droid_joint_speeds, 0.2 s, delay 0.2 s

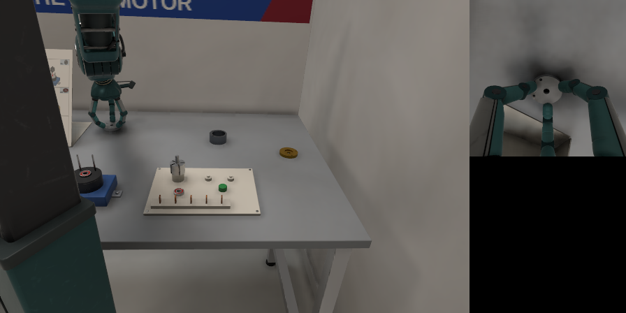R joints -54 40 43 -13 -45 -160, 425 453 25, 0 0 -100, -76 -64 0, 41, tips 0 -29 151, 25 14 151, -25 14 151. Torso joints 749. Base. Camera -257 -414 485, 77 42 -49, 50 -87 4

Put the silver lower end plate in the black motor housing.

[0.00, 0.02, -0.02, 0.01, -0.01, -0.01, 0.82, 0.000, 0.000, 0.000, 0.000, 0.000, 0.000, 0.000, 0.000, 0.000, 0.094, 0.000, 0.000, 0.00]
